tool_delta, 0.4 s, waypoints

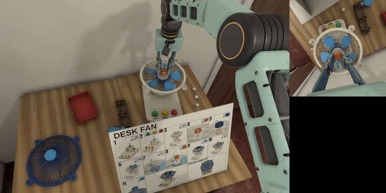R 110 626 597, 1 100 -1, -100 1 -6, 28. Base. Camera 807, 4 81 58, 100 -4 0

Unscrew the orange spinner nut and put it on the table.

R502499486500500501472 B500500500
